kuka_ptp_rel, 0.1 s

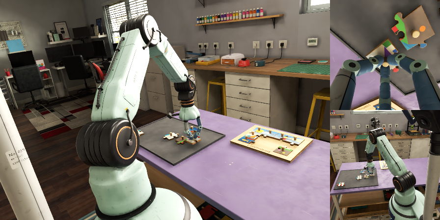R joints 72 40 97 6 43 2, 125 -503 874, -8 2 -100, 21 -98 -4, 7, tips 0 -11 146, 11 7 146, -10 6 147. Torso joints 270. Base. Camera -530 262 1379, 69 -64 -34, -71 -69 -13

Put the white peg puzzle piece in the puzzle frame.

PTP_REL {A1 2.08, A2 -0.23, A3 -0.72, A4 -0.30, A5 0.65, A6 -6.31}
GRIP(0.0)
